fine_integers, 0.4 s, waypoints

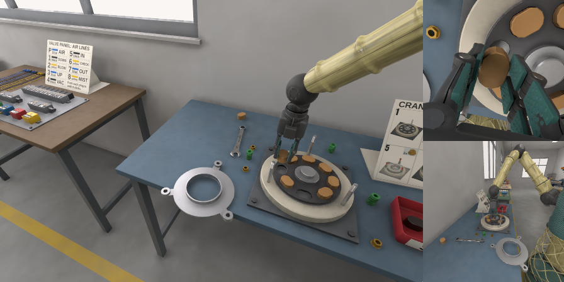R 579 -413 132, 0 0 -100, -65 -76 0, 32. Base. Camera 132 -26 608, 75 -22 -62, -28 -96 0
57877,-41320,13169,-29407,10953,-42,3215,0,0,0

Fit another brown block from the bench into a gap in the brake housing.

56983,-42034,11616,-29613,10711,34,0,21,0,-2
